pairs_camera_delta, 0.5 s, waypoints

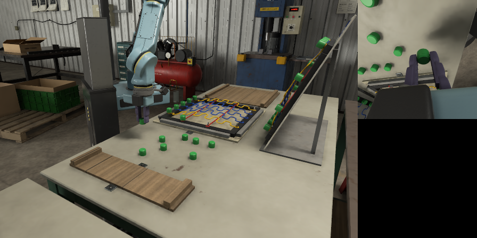R -117 0 851, 0 94 35, -85 -18 49, 21. Base. Camera 375, 0 -93 -36

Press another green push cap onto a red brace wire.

position x=+115 y=-54 z=+135 rotation rx=+0.3 ry=-0.1 rz=+0.0 grip=-21 | base forward=+0 left=+0 turn_left=+0.0
